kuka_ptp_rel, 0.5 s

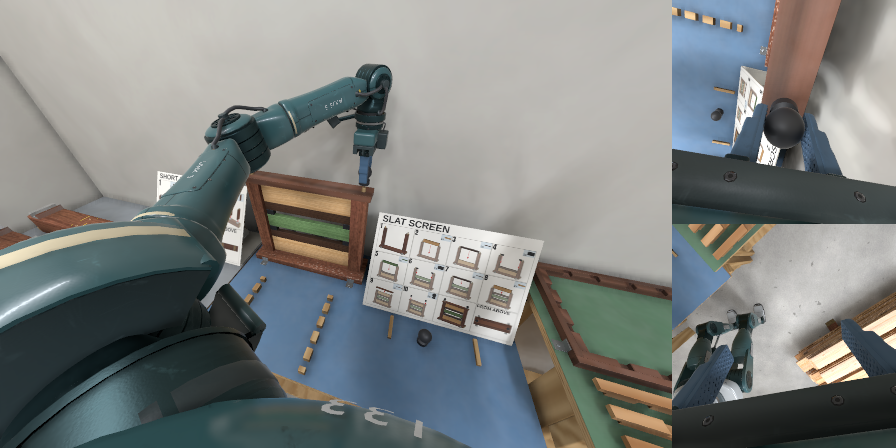R joints -2 119 26 91 -58 110 -166, 349 -443 545, 0 0 -100, 0 -100 0, 110. L joints 98 47 -82 66 -90 105 -47, 554 365 388, 0 0 -100, 91 41 0, 34. Torso joints 449. Base. Head 42 38. Camera 94 58 649, 59 53 -61, 67 -75 0

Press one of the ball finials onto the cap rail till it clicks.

L: PTP_REL {A1 -1.88, A2 1.04, A3 -0.01, A4 1.52, A5 -0.14, A6 -2.19, A7 0.38}
L: GRIP(0.0)
